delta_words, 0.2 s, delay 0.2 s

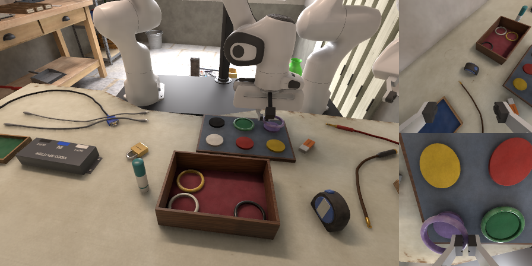R 209 394 570, 3 100 -7, -98 4 17, 7. L 392 196 327, -51 73 -45, -55 13 83, 80. Camera 444, 0 63 78, 100 -1 0

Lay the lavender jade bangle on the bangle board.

R left 1 down 14 near 1 tipaway 0 close 3 L right 0
